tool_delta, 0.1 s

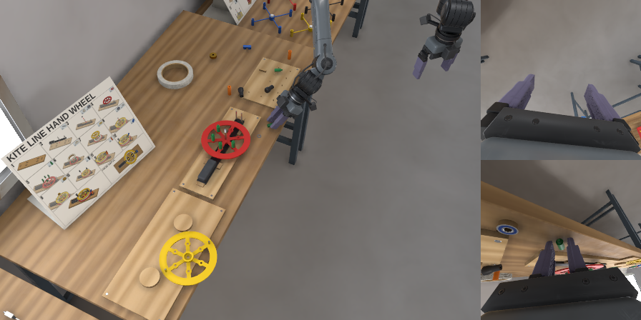R 116 1279 1103, -58 79 -20, 33 0 -95, 25. L 594 980 1062, 0 100 0, 94 0 34, 94. Base. Camera 2097, 0 81 59, 100 0 0

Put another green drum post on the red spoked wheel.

R500500500500500500475 B500500500
